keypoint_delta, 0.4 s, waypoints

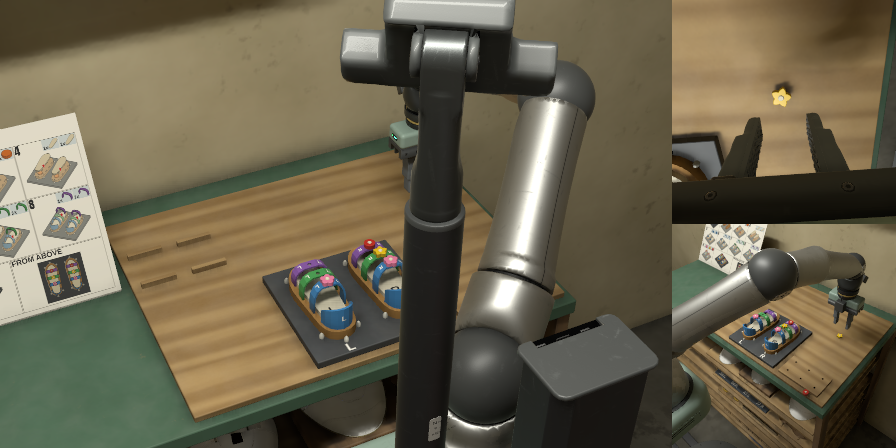R 143 1047 1502, 0 100 0, 90 0 43, 38. Base. Camera 1141, 0 61 80, 100 1 0

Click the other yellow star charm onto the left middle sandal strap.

R495561503502501501501500503 B500500500
